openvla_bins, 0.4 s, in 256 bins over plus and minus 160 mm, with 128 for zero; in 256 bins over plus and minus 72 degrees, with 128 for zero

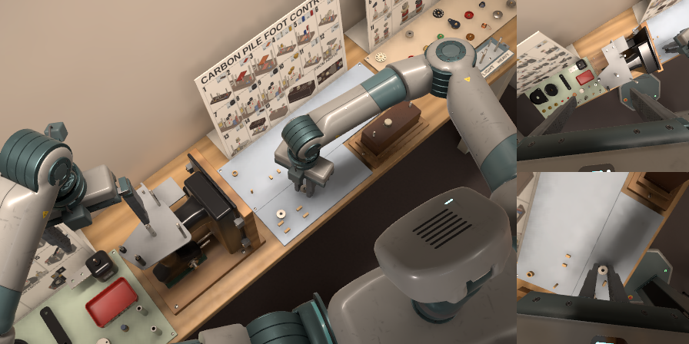R 114 41 1347, 9 44 90, 84 45 -30, 22. L -263 99 938, 9 44 89, 94 -34 7, 128. Base. Camera 1260, -9 -44 -90

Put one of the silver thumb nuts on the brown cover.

181 67 98 125 110 91 0 128 128 128 128 128 128 255 128 128 128
